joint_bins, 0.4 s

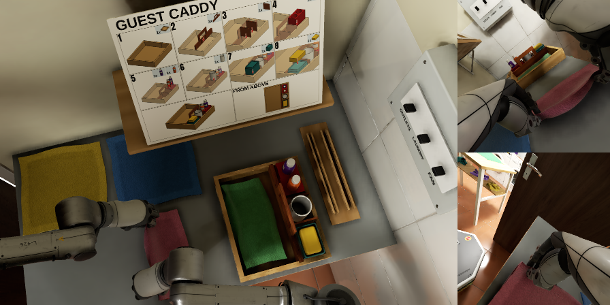R joints 57 25 -67 116 73 -68 -17, 434 108 915, 2 -3 -100, -36 93 -3, 0, tips 18 45 132, 24 61 135, 6 61 134, -11 58 132. L joints 86 63 -112 113 93 -10 -11, 601 170 915, 4 -8 -100, -35 93 -9, 0, tips 18 -45 132, 24 -62 135, 6 -61 134, -11 -58 131. Torso joints 772. Base. Camera 415 -76 2083, 34 3 -94, 11 -99 1

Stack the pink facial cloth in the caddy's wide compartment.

137 145 150 143 155 123 128 0 128 129 128 128 127 128 128 126 128 128 126 128 154 127 133 134 140 103 142 0 128 127 128 128 129 128 128 129 128 128 128 128 129 128 128 128
